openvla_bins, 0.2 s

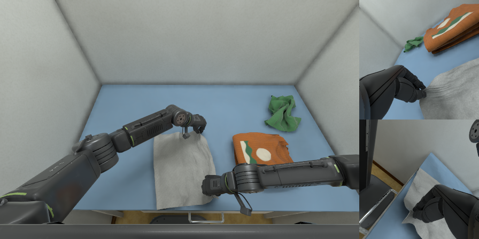R 116 279 599, 10 58 81, -99 -2 13, 0, tips 10 32 105, 16 41 105, 3 38 105, -11 38 102, -24 40 92. L 94 56 758, 10 57 81, -91 39 -16, 0, tips 13 -33 105, 19 -44 106, 3 -44 106, -11 -38 102, -23 -40 92. Base. Head 0 54. Camera 1499, 0 -58 -82

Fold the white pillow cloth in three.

128 128 128 128 128 128 0 128 128 128 128 128 128 128 128 128 128 128 128 128 128 128 128 128 128 128 128 128 0 128 128 128 128 128 128 128 128 128 128 128 128 128 128 128 128 128 128 128 128
